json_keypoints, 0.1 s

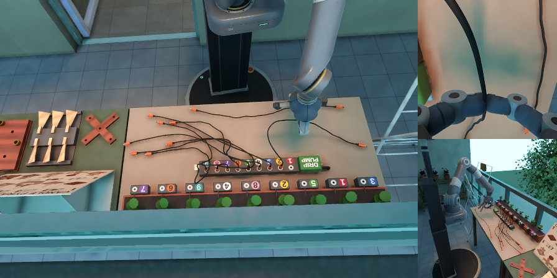R 526 171 104, -3 15 -99, -98 18 5, 0, tips 0 -11 157, 30 94 176, 0 6 159, -30 106 172. Base. Camera 961 -172 1009, -42 0 -91, 13 99 -7
{"arm": {"points": [529.5, 153.2, 223.0, 536.2, 168.9, 103.8, 516.6, 172.6, 104.9], "thumb": [0.0, -11.5, 156.6], "index": [30.3, 94.3, 176.3], "middle": [0.0, 5.9, 158.9], "ring": [-30.3, 105.6, 171.9]}, "base": [0.0, 0.0, 0.000]}

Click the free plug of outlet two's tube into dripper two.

{"arm": {"points": [524.6, 127.0, 192.0, 531.4, 142.6, 72.8, 511.8, 146.3, 73.9], "thumb": [0.0, 3.4, 146.9], "index": [30.3, 94.7, 176.4], "middle": [0.0, -19.7, 140.0], "ring": [-30.3, 108.9, 169.6]}}
